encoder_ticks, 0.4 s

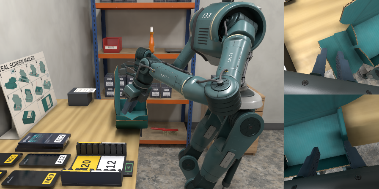R joints 28 13 -42 110 22 -112 48, 419 -78 880, 21 0 -98, 1 -100 0, 51. L joints 32 55 -47 123 48 -72 17, 436 191 905, 41 -24 -88, -60 -80 -7, 20. Torso joints 437. Base. Camera 364 1083 1252, 1 -95 -30, -100 -2 0
2363,2197,1569,3305,2295,771,2589,51,2407,2669,1508,3451,2592,1229,2246,20,437,0,0,2048

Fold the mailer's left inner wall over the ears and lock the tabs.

2397,2166,1565,3244,2347,741,2602,55,2283,2731,1578,3469,2512,1382,2405,20,436,0,0,2048
